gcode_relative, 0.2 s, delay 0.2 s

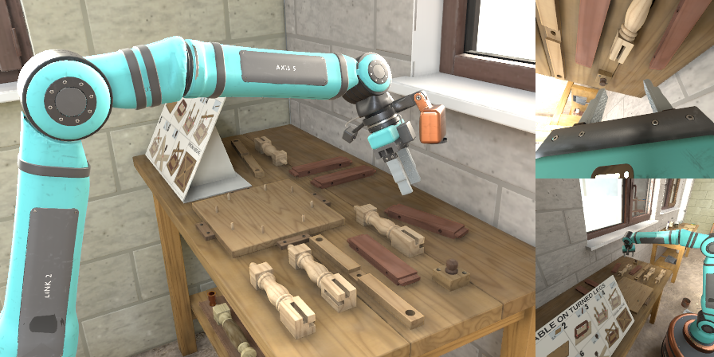R 817 84 148, 28 -36 -89, 66 75 -9, 64. Base. Camera 333 -767 570, 21 90 -39, 97 -25 -7

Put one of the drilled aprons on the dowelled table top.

G91 G1 X24.9 Y21.7 Z-25.8 A-2.0 B-3.7 C-5.5 S64.5
